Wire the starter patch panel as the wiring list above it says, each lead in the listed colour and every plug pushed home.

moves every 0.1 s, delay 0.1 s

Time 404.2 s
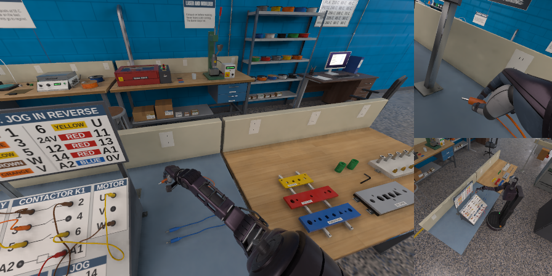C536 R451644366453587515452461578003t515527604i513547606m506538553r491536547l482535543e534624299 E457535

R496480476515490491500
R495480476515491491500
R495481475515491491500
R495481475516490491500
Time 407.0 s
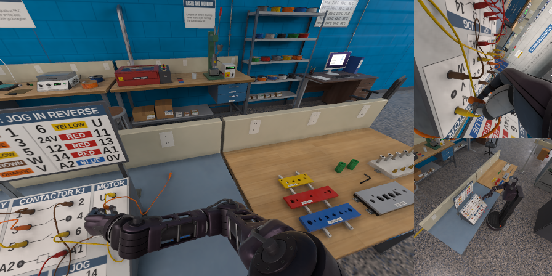C536 R422617314459527587412513455003t517527604i513547606m506538552r491536547l482535543e520617308 E457535

hold
R499499498
hold
hold
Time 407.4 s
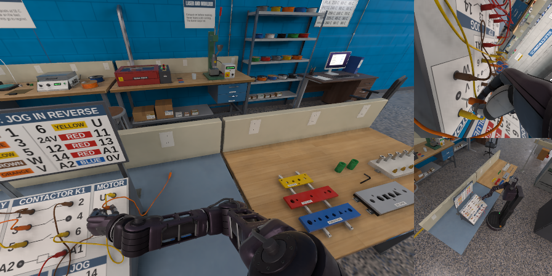C536 R421619315458526587413514453003t514527604i514547606m506538553r491536547l482535543e520617308 E457535

hold
hold
hold
R499501499500499503500
R499502498500498505500
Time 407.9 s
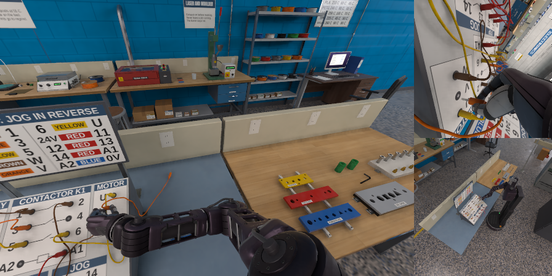C536 R421618315458526587413514453003t514527604i514547606m506538553r491536547l482535543e520617308 E457535

R500503499500498504500
R500503500
R499504501
R498505501
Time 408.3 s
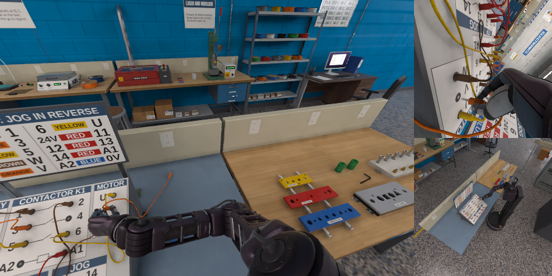C536 R421619315455524586413509452003t514527604i514547606m506538553r491536547l482535543e522618308 E457535

R498505502
R499505502
hold
hold
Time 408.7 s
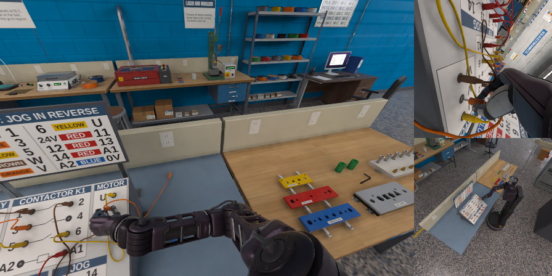C536 R421621316455524586413509451003t514527604i514547606m506538553r491536547l482535543e523618307 E457535

R499501500
hold
hold
Rt500512496i502487495
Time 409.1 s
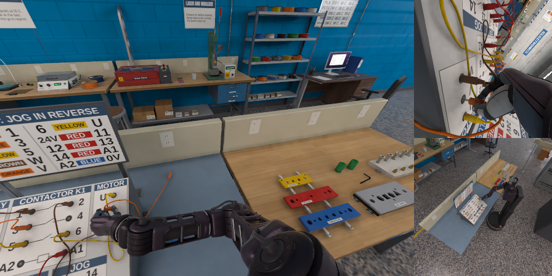C536 R420622316455524586413509452003t514527604i514547606m506538553r491536547l482535543e523618307 E457535

Rt500515495i503484494
R499502501t500513496i502486495
R499503502t500511497i501488496
R499505503t500513496i500486494
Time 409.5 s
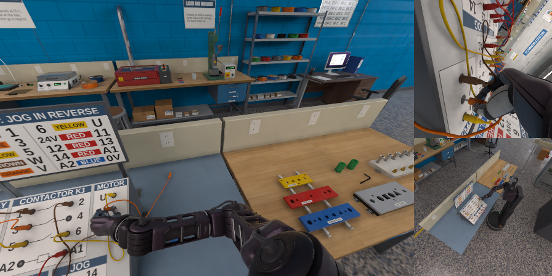C536 R420622316455524586413509451003t514527604i515547606m506538553r491536547l482535543e523618307 E457535

R499505503t501516495i503484493
R499506504t502518494i504482492
Rt503520493i504480491
R499505504t503521492i504478490
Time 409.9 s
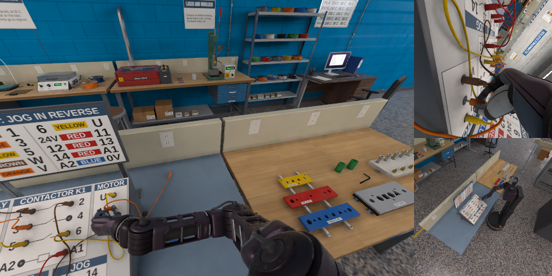C536 R420623317454524586413509451002t512527604i513547606m506538553r491536547l482535543e523619308 E457535

hold
Rt503521492
hold
hold
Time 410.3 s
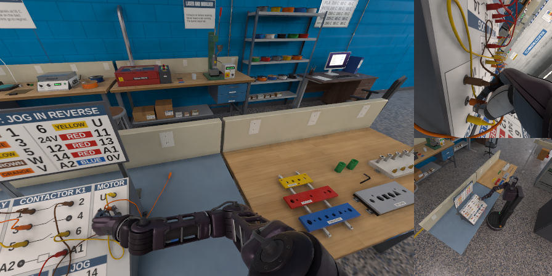C536 R420624317454524586413509451002t512528604i514547606m506538553r491536547l482535543e523619307 E457535

hold
hold
R500500500
R500499499t502516494i502484493m500499502r500500501l500500501
R499498499t501502498i500500498m499500505r500498505l500499502
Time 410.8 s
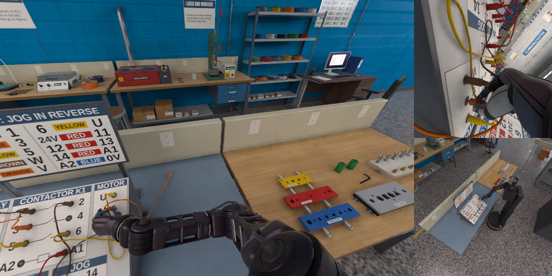C536 R420624317455524586413509451002t512528604i514547606m506538553r491536547l482535543e523619307 E457535

R500497498499500499500t500494500i499511500m499498507r500498507l501498506
R501491496493501497500t500492500i499512500m500499506r500499506l500499504
R502485494487502494500t500492501i499512500m500500504
R502484494483502491500t500496500i499505499m500500502r500500502l500500501
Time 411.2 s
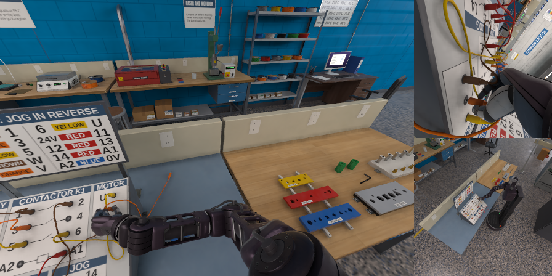C536 R421622316456528585413509452010t513523604i513555605m505536560r491534553l482533548e522618308 E457535

R503486497482502490500t500499500i500501500l501499502
R504490500481502491500t500501500i500499500m500500501
R505494503481502491500
R506497505482503491500
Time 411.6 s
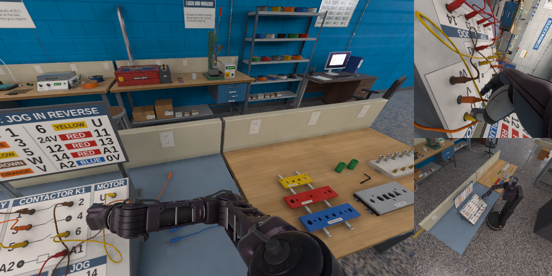C536 R422618315463553576413508452016t513519604i513560605m505536562r491534555l482532549e517612313 E457535

R505498505484503492500e497484513
R503500503489501495500e500485512
R502502503i500498500
R501506504i500497500
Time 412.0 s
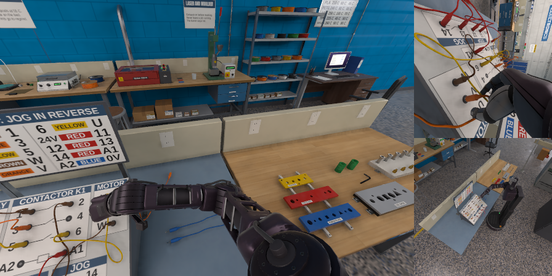C536 R424618316472572564412507453016t513520605i513561605m505537562r491534555l482532550e516606318 E457535

R499509505i500496500
R498512505
R498515507i500497500
R498515508i501496500
